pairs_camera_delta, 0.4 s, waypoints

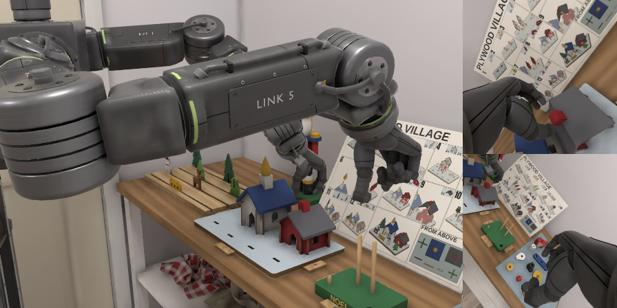R 185 56 641, 3 96 27, 69 -21 69, 24, tips 13 14 91, 14 65 91, 5 36 62, -9 34 55, -18 33 50. L 162 80 1098, -11 86 50, -86 17 -48, 32, tips 13 -17 104, 20 -61 105, 6 -62 106, -8 -34 55, -18 -33 50. Base. Camera 1280, -4 -96 -27

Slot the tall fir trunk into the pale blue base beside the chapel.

R: position x=+0 y=+0 z=+0 grip=+1 thumb thumb_x=+0 thumb_y=+0 thumb_z=+0 index index_x=+0 index_y=+0 index_z=+0 middle middle_x=+0 middle_y=+0 middle_z=+0 ring ring_x=+0 ring_y=+0 ring_z=+0 little little_x=+0 little_y=+0 little_z=+0 | L: position x=-22 y=-71 z=+28 rotation rx=-0.9 ry=+0.0 rz=-0.5 grip=-13 thumb thumb_x=+0 thumb_y=-8 thumb_z=+0 index index_x=-1 index_y=+6 index_z=+0 middle middle_x=+0 middle_y=+8 middle_z=+0 ring ring_x=+0 ring_y=+0 ring_z=+0 little little_x=+0 little_y=+0 little_z=+0 | base forward=+0 left=+0 turn_left=+0.0
